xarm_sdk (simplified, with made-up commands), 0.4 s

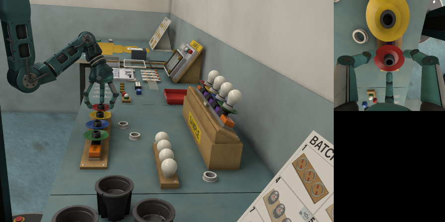R 313 162 877, 0 0 -100, -93 36 0, 73, tips 0 -45 152, 39 22 153, -39 22 152. Base. Camera 598 -1069 1318, -2 94 -34, 100 5 7
arm.set_servo_cartesian([313.3, 162.1, 876.7, 179.9, -0.2, -111.0])
arm.set_gripper_position(418)
arm.move_thumb(0.0, -44.8, 152.1)
arm.move_index(38.6, 22.3, 152.5)
arm.move_middle(-38.6, 22.3, 152.3)
base.move(0.0, 0.0, 0.0)

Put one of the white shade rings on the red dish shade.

arm.set_servo_cartesian([313.0, 162.8, 885.6, 179.9, -0.3, -111.5])
arm.set_gripper_position(416)
arm.move_thumb(0.0, -45.1, 152.1)
arm.move_index(38.8, 22.0, 152.6)
arm.move_middle(-38.8, 22.5, 152.4)
